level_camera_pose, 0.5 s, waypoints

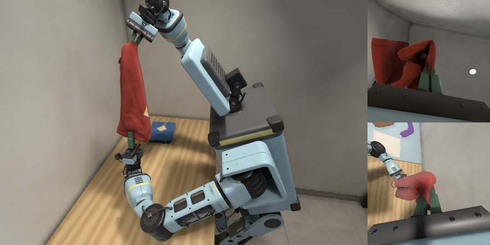R -209 163 779, -52 75 -41, -82 -57 0, 8. L -228 492 680, 2 -98 21, -13 -21 -97, 3. Base. Camera 1650, 0 54 84, 100 -1 0
R448541445448575459418443500008 L443623420502402521487479403003 B500500500

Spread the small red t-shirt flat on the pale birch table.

R451553458451573453417445502006 L442620420505413549489451413000
